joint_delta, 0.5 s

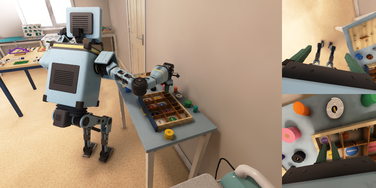R joints -38 59 80 99 81 -97 33, 218 -697 68, 1 -1 -100, -82 -58 0, 16. L joints 152 17 -81 106 122 -98 94, 366 16 303, 0 0 -100, 0 -100 0, 110. Torso joints 324. Base. Camera -846 -826 720, 80 27 -54, 31 -95 -2

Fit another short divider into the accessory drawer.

R506608501547540476649509 B500500500
